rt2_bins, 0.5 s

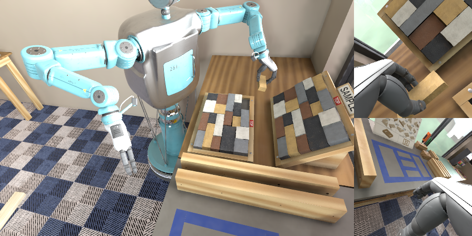R 380 -475 164, 0 -1 -100, 91 -42 0, 96, tips 15 -12 123, 21 106 124, 4 106 125. L 433 337 84, -17 -10 -98, -83 -51 20, 31, tips 15 -22 124, 22 -68 125, 4 -68 125. Base. Camera 840 -612 715, -58 46 -67, 69 72 -10

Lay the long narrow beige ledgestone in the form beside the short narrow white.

0 128 128 128 128 128 128 0 128 128 128 128 128 128 128 128 128 130 38 127 115 148 124 213 128 128 128 128 128 128 129 129 127 128 128 128
